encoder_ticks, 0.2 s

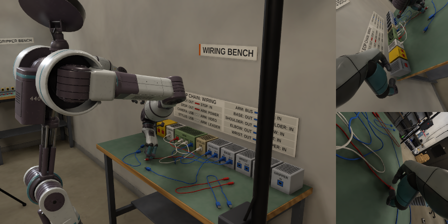R joints 90 -1 -119 75 -74 97 0, 506 101 13, -28 8 -96, -34 -94 2, 12, tips 24 36 133, 26 81 135, 9 54 93. L joints 109 64 -124 66 -30 47 71, 760 582 204, 37 10 -92, -28 96 -1, 15, tips 24 -34 133, 26 -83 135, 9 -54 93. Torso joints 557. Base. Camera -370 -1276 739, 58 77 -27, 80 -60 -2
3070,2033,696,2899,1211,3150,2044,12,24,36,133,26,81,135,9,54,93,3288,2774,635,2799,1703,2581,2859,15,24,-34,133,26,-83,135,9,-54,93,557,0,0,2048

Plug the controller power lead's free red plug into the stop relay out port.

3065,2031,693,2894,1207,3146,2042,10,24,37,133,26,78,135,9,54,92,3289,2774,635,2800,1703,2581,2859,14,25,-34,133,25,-84,135,9,-54,93,557,0,0,2048
